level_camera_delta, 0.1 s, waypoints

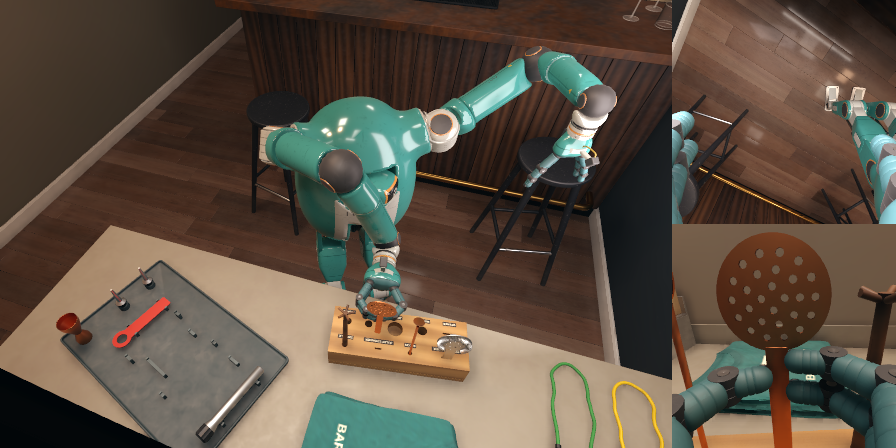R 90 856 443, -17 5 -99, -99 -1 16, 8, tips 0 -16 130, 12 9 130, -12 9 130. L 581 739 796, 0 100 0, -98 0 -19, 126, tips 0 75 145, 12 -74 147, -12 -74 147. Base. Camera 1048, -1 76 65, 100 1 0

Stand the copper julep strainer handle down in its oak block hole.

R500505485495498499492t500503499i500498499m500498499 L500500500500500500500 B500500500
